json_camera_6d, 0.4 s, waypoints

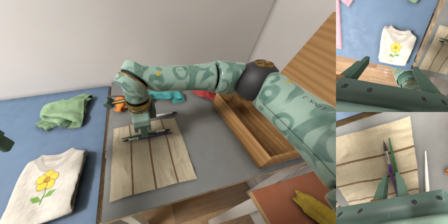R -83 68 471, 0 70 72, -23 -70 68, 20. L -364 71 238, 0 70 72, 97 -18 17, 110. Base. Head -14 46. Camera 426, 0 -70 -72
{"right": {"position": [-0.083, 0.068, 0.471], "rotation": [-0.974, 0.159, -0.160, -0.226, -0.699, 0.679], "gripper": 0.020}, "left": {"position": [-0.364, 0.071, 0.238], "rotation": [-0.250, -0.694, 0.675, 0.968, -0.179, 0.174], "gripper": 0.110}, "base": [0.000, 0.000, 0.000], "head": [-0.251, 0.798]}

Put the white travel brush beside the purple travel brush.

{"right": {"position": [-0.082, 0.065, 0.468], "rotation": [-0.974, 0.159, -0.160, -0.225, -0.699, 0.678], "gripper": 0.020}, "left": {"position": [-0.364, 0.071, 0.238], "rotation": [-0.250, -0.695, 0.675, 0.968, -0.179, 0.175], "gripper": 0.110}, "base": [0.000, 0.000, 0.000], "head": [-0.248, 0.799]}
